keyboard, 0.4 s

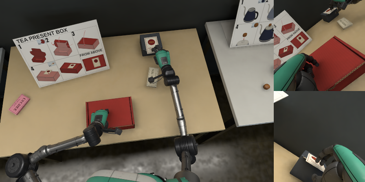R 98 1019 667, -24 69 68, -13 -72 68, 30, tips 15 25 124, 24 69 125, 6 70 125, -10 40 66, -22 39 59. L -152 1010 268, 9 100 3, 3 2 -100, 53, tips 14 -1 124, 15 -94 125, 6 -43 70, -10 -40 62, -21 -39 57. Base. Camera 1898, 0 92 39, 100 0 0

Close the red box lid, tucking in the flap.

R> x1 L> a1 r6 w1 i1 x4 index 0 2 0
